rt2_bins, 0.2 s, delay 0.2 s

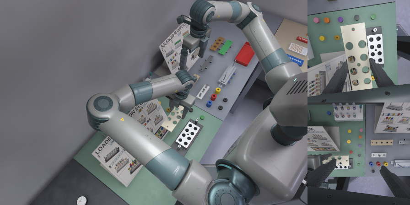R 492 -179 399, 0 0 -100, 0 -100 0, 128. L 424 -26 203, 0 0 -100, -99 -16 0, 60. Base. Camera 153 405 1095, 38 -37 -85, -71 -70 -1

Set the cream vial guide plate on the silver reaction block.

0 128 128 128 128 128 128 0 128 128 127 128 128 128 156 128 128 128
